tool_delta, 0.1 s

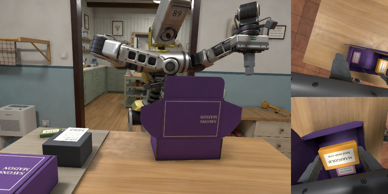R 92 240 693, -1 100 1, -8 -1 100, 80. L 359 42 666, 2 97 -26, -100 0 -7, 0. Base. Camera 355, 1 21 98, 100 -3 0

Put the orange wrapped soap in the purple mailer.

R496498564500499500495 L500501500500500500501 B500500500
